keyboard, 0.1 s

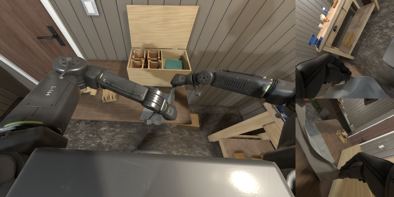R 166 485 405, -7 93 37, -97 -15 19, 0, tips 15 36 106, 21 41 105, 6 39 106, -8 36 47, -18 35 43. L 97 486 195, -5 96 27, -95 -13 28, 0, tips 11 -36 105, 22 -39 105, 4 -43 107, -9 -36 47, -18 -35 43. Base. Head 3 57. Camera 610, 0 84 54, 100 0 0

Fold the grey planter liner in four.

R> a2 f1 l1 L> a2 f1 w1 l1
